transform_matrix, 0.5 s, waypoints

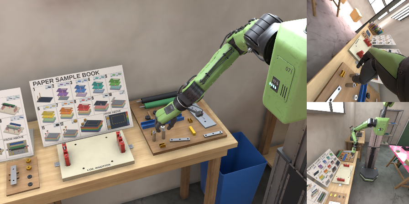R 295 -416 119, 0 -31 -95, 100 1 -1, 17, tips 15 25 125, 16 69 125, 6 43 74, -10 40 66. Base. Camera 699 614 1052, -27 -77 -58, -94 34 -1
matrix: -0.014 1.000 -0.003 0.295 0.951 0.013 -0.308 -0.416 -0.307 -0.007 -0.952 0.119; gripper: 0.017; thumb: 0.015 0.025 0.125; index: 0.016 0.069 0.125; middle: 0.006 0.043 0.074; ring: -0.010 0.040 0.066
base: 0.000 0.000 0.000

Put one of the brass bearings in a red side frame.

matrix: -0.008 1.000 -0.016 0.299 0.952 0.003 -0.307 -0.416 -0.307 -0.018 -0.952 0.117; thumb: 0.015 0.024 0.125; index: 0.015 0.069 0.125; middle: 0.006 0.043 0.075; ring: -0.010 0.041 0.065
